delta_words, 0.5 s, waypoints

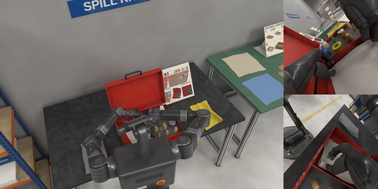R -20 1425 956, 18 98 7, -91 19 -37, 18, tips 15 30 125, 24 63 126, 6 64 125, -10 40 66, -21 39 59. L -92 1428 1121, 24 97 10, -89 26 -37, 18, tips 15 -30 124, 24 -63 125, 7 -63 125, -10 -40 66, -21 -39 60. Base. Camera 1484, -4 71 70, 100 5 0

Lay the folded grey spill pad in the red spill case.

R left 3 up 37 near 7 tipnear 1 tipleft 3t500500500i500500500m500500500r500500500l500500500 L left 1 up 41 near 9 tipnear 2 tipleft 5 open 1t500500500i500500500m500499501r500500500l500500500 B500500500
